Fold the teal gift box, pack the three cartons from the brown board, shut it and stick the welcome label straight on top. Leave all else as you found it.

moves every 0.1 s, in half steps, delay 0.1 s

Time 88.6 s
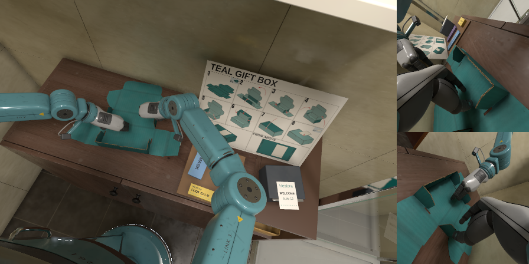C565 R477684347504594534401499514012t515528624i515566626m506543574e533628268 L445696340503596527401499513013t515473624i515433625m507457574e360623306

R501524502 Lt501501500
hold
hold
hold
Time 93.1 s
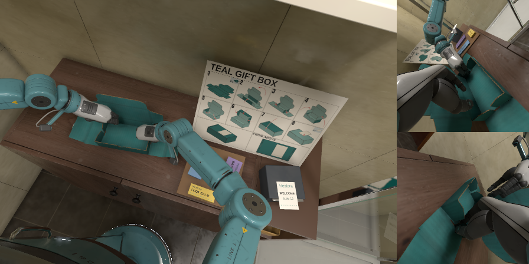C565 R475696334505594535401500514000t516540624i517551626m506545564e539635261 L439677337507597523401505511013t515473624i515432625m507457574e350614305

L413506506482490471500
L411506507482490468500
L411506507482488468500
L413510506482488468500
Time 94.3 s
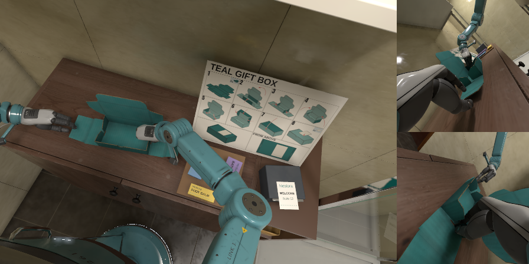C565 R475696334505594535401500514000t516540624i517551626m506545564e539635261 L403694336553585506416553491012t515473624i515434625m507457574e331629281

L501502502
hold
L503502500
L519500499
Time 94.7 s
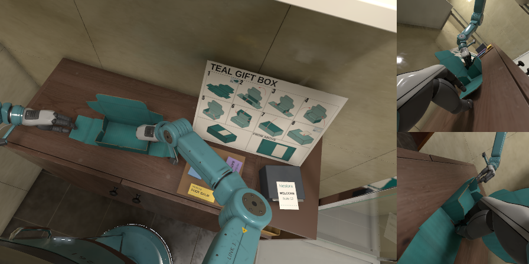C565 R475696334505594535401500514000t516540624i517551626m506545564e539635261 L403694337553585506416553491012t515473624i515434625m507457574e332629281

L534500495
L541496495501500504500
L539488496500502507500
L540478503498510511500
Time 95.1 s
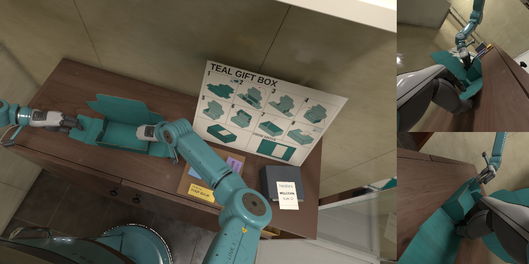C565 R475696334505594535401500514000t516540624i517551626m506545564e539635261 L411693335550586506414551491013t515473624i515434625m507457574e333629283

L540468508499516513500
L541460505499512508500
L540456498
L545460494500502500500
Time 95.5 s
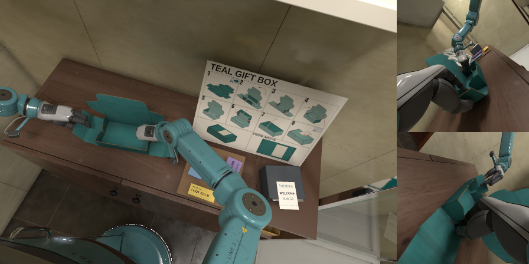C565 R475696334505594535401500514000t516540624i517551626m506545564e539635261 L419686336545589501411545498014t515474624i515434625m507457574e335626288

L550470494
L554480493t500496500
L545486494t500496500
L491480501
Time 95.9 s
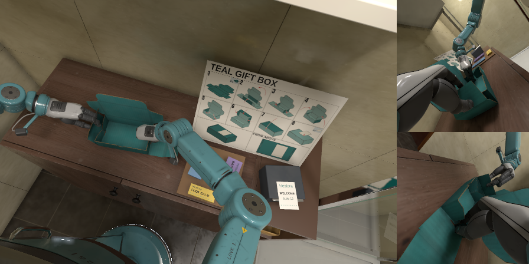C565 R475696334505594535401500514000t516540624i517551626m506545564e539635261 L429680334545589501411545498013t515473624i515434625m507457574e337624291

L432470512499498498500
L403464516500496497500
L403470516499494496500t500501500
L407492515500492493500
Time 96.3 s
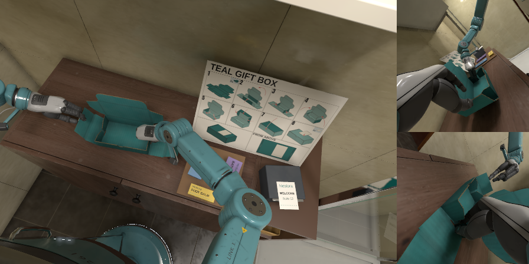C565 R475696334505594535401500514000t516540624i517551626m506545564e539635261 L413673337547588502412547496011t515472624i515434625m507457574e329617285

L415516515500490490500
L438540510500492490500
L465556506500496493500
L491562501501498494500
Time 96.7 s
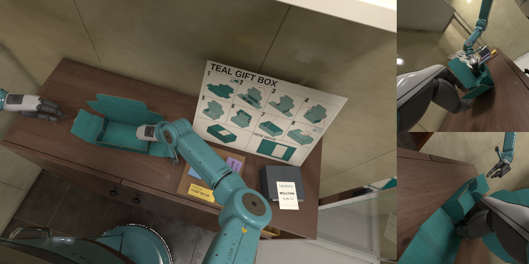C565 R475696334505594535401500514000t516540624i517551626m506545564e539635261 L400678339552585505415552491012t515473624i515434625m507457574e326618281

L508556501502502496500
L533536498499510498500
L552512497500518500500
L562492497500522500500
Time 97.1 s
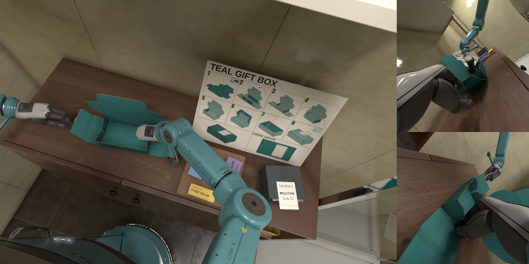C565 R475696334505594535401500514000t516540624i517551626m506545564e539635261 L404687338555584503416555495012t515473624i515434625m507457574e331626283

L565482498498526501500
L565476498500524503500
L564476496501518502500
L561480493500510500500
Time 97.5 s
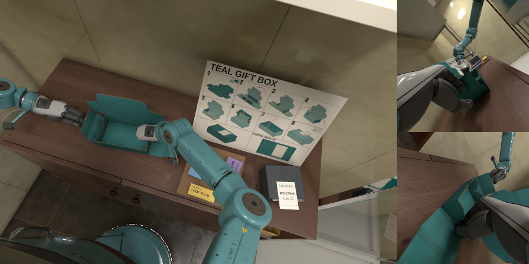C565 R475696334505594535401500514000t516540624i517551626m506545564e539635261 L417683337554584494416554510012t515473624i516434625m507457574e339627290

L556488492
L550498494500502503500
L544506496501500509500i499499501
L535514497502500516500
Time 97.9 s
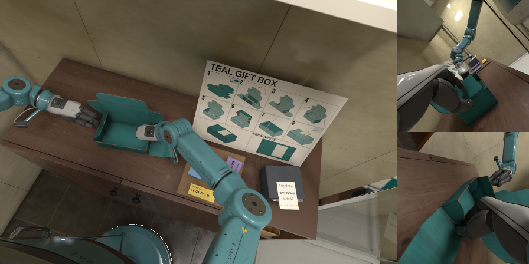C565 R475696334505594535401500514000t516540624i517551626m506545564e539635261 L429681335552585492416553513012t515473624i516435625m507457574e343628294

L525520497505500524500i499498501
L516522498506500528500
L507522500504500529500e512470523
L501524502504500522500
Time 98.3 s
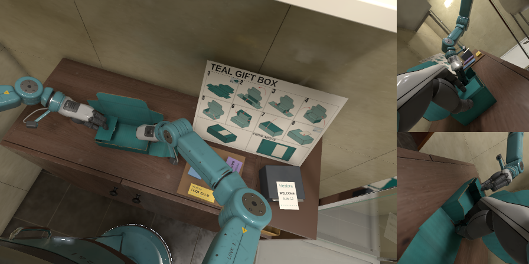C565 R475696334505594535401500514000t516540624i517551626m506545564e539635261 L433685335536593494408536514013t515473625i515433626m507457574e346625298

L497524502503500515500
L492524503501500509500
L492522503501500504500i500500499
L496514501500500503500
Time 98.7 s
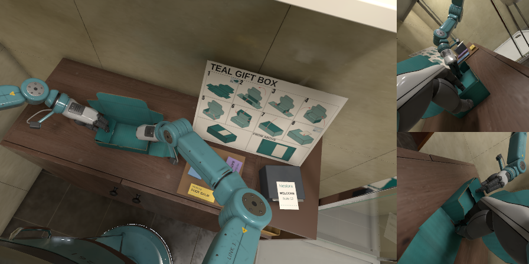C565 R475696334505594535401500514000t516540624i517551626m506545564e539635261 L432690335526596496405527515013t515473624i515433626m507457574e348623300

hold
hold
Li501501500
Rt503521491i504477489m500501499 Lt500497500i501500500
Rt503523490i504475488 L501504502t500495500
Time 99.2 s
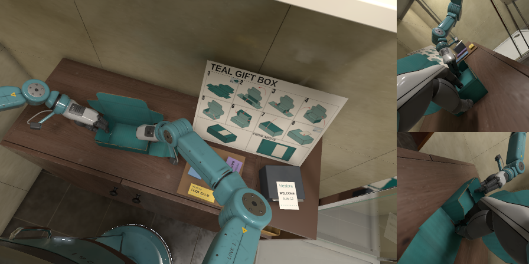C565 R475696334505594535401500514000t516540624i517551626m506545564e539635261 L431691335526597496405526515013t515473624i515432625m507457574e348623300

Rt504524489i505475487 L500504503500498500500t500495500
Lt500495500i499500500
L497500502t500496500
Lt500496500
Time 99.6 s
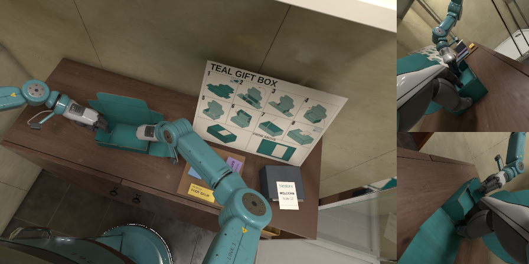C565 R475696334505594535401500514000t516541624i517551625m506546563e539635261 L431691335526597496404526514009t515468624i515431625m507457574e348623300

L500498503t500496500
R501502502 L500498503t500496500
R501496502 L500496503t500496498i501505499
R501496502 Lt501487495i502515496m500500497
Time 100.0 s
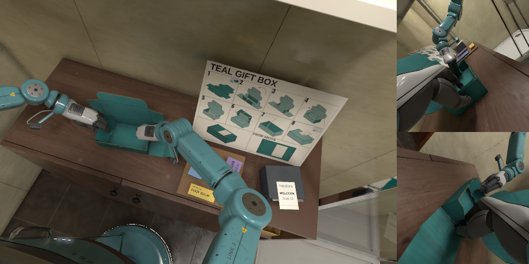C565 R475696334505594534401500514000t516541624i517551625m506546563e539635261 L431691335526597496404526514006t515464625i515430625m507457574e348623300

L500500500t502478490i503523492
L500508500t502477490i503522492m500500497
R500502500 L502514499m500500497
L502518499m500500497
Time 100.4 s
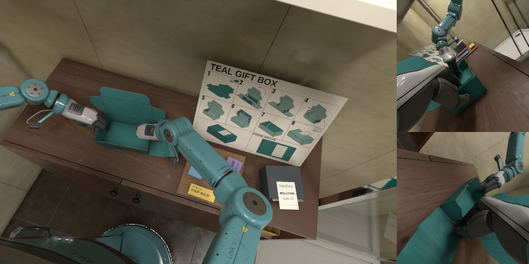C565 R475695334505594534401500514000t516540624i517551625m506546563e539634261 L431691335525597496404526514000t516458622i516439624m507457571e348623300

R500502500 L501518502m500500497
L501522502i503517494m500500497
L500528500m500500497
L500528500
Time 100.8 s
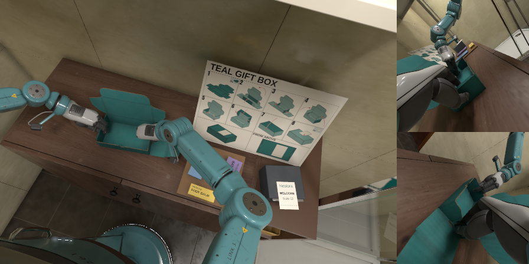C565 R476695334505594534401500514000t516540624i517551625m506546563e539634261 L431693335526596497405526514000t516455621i516441623m507455568e349624300

Li503517493m500500497
hold
hold
L502536499t501488495i502513495m500500498
L502544499t500491497i501510497
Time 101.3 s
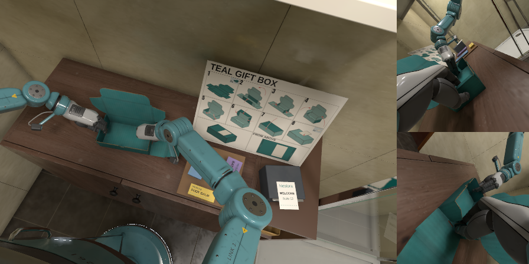C565 R475695334505594534401500514000t516540624i517551625m506546563e539634261 L431693335527596497405527514000t517455621i516441624m507454565e349624300

Lt500492498i501508498
Lt500493498i501506498m500502499
L499538498t500493498i501505498
Lt500493498i501504499
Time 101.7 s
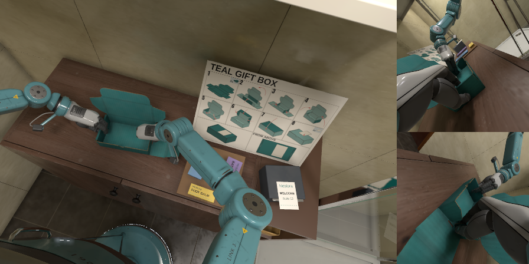C565 R476695334505594534401500514000t516540624i517551625m506546563e539634261 L431694335527596497405527515000t517458622i517442623m506453563e350625300

Rt502524489 Li500503499
Lt500493498
Lt500493498i500502499
Lt500493498
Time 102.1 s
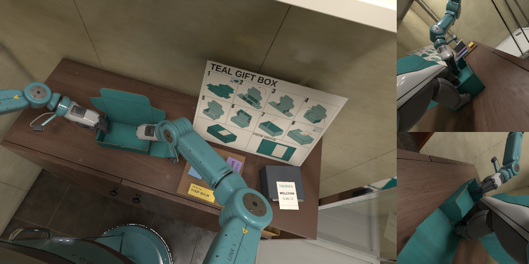C565 R476695334505594534401500514000t516540624i517551625m506546563e539634261 L431694336527596498405527515000t516459623i517442623m506453562e350625300

R500504503t503526487i506473486 L496534498t500495499i500501500m500501500
R500510503t503527487i506472485 L496522498t500498499m500500501
R498518501 L496510498t500500499i500499500
Rt503527487i506471485 L496508498t500501500i500499500
Lt500502500i500498500
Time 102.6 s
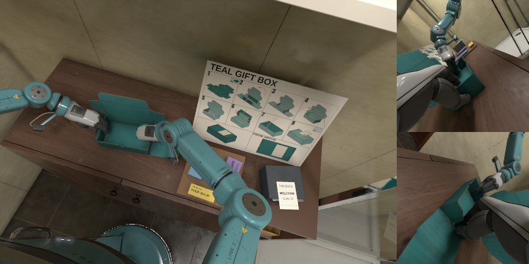C565 R475696334505594534401500514000t516541624i517551625m506546563e539635261 L431694335526597497405526514000t516460623i516440624m506452563e349625300

R503512500 L497508500t500503500i500498500
L497502500t500505500i500497500m500501501
L500476500i500498500
L503446500i500501500m500501501
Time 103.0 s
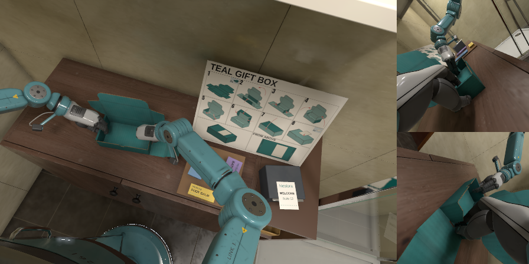C565 R475696334505594535401500514000t516541624i517551626m506546563e539635261 L431692335526597496404526514005t516465623i516437624m506453563e348623300

L507424500500502500500t500505501i500500501m500502504
L510422497500500500500t499506501i499498501
L512444496497490502500i499497501m500502507
L512472496495476504500t499504501i499497501
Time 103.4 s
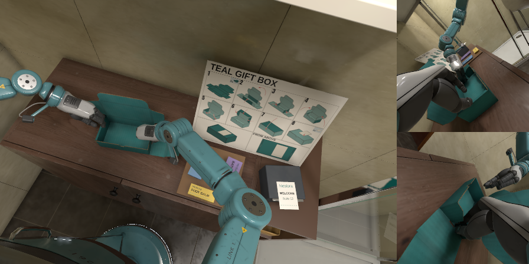C565 R475696334505594535401500514000t516541624i517551626m506546563e539635261 L433678335525597497404526513009t516470624i516436624m506455567e346617301

L513488498494468502500m500499504
L510494497492466503500t500501500m500500502
L510498497494464505500m500500502
L510498497494464505500
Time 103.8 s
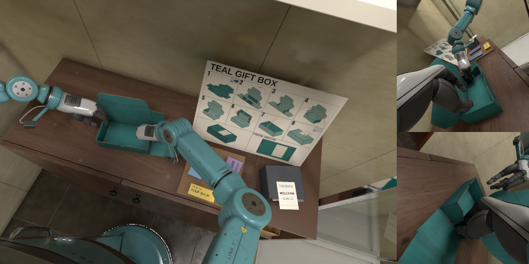C565 R475696334505594535401500514000t516541624i517551626m506546563e538635261 L435675334523597498403523489013t515473624i515434625m507456572e343612301

L509498499494474502500m500500502
L506498498496486501500
L513500493497492500500e511474512
L524502485496496498500e533442528
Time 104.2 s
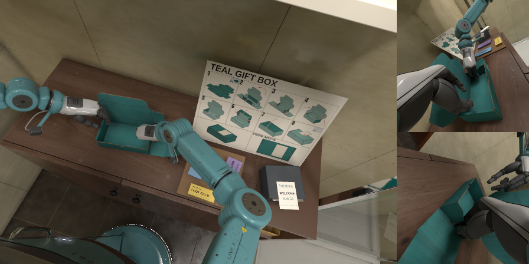C565 R475696334505594535401500514000t516541624i517551626m506546563e538635261 L437675333522598498406520473012t515472624i515434625m507456574e343606302

L513502493497494500500e554402537
L492500506500490503500e553396529
L489498508498488504500e542422517
L494502505498490504500e538454512
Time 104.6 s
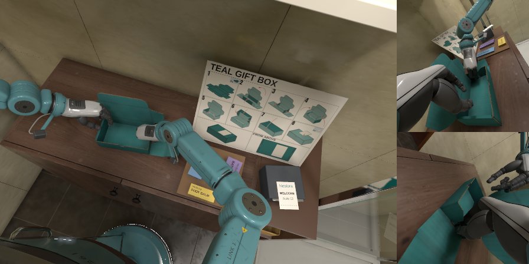C565 R475696334505594535401500514000t516541624i517551626m506546563e538635261 L438675332522598498408520467012t515472624i515434625m507456574e352589308

L499502506500488503500e525472507
L502502503500488503500e512488503
L503500500497488502500e506492501
L503502498497488502500e510496503
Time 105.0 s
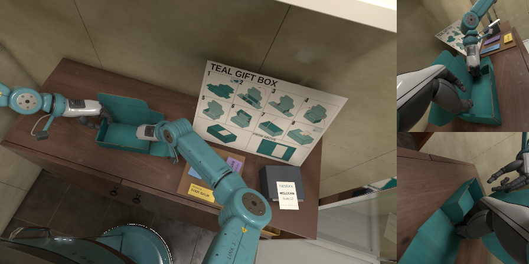C565 R475696334505594535401500514000t516541624i517551626m506546563e538635261 L438675333520598499411518459012t515472624i515434625m507456574e357582309

L506502498497486502500e507498503
L506502498497486502500
L509498499497480502500e515488504
L512500496495470504500e525490507
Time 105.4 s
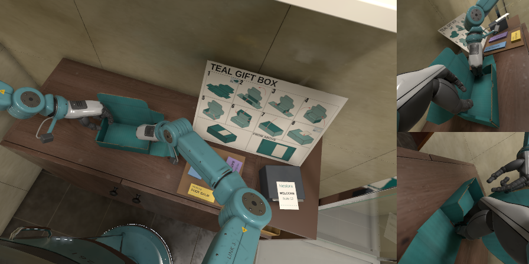C565 R475696334505594535401500514000t516541624i517551626m506546563e539635261 L439675332519598499415516450012t515472624i515434625m507456574e359581310

L513502498494464505500e526494508
L514502495494464505500e520502508
L514502495494464505500e520510508
L515500497494462505500e513518508
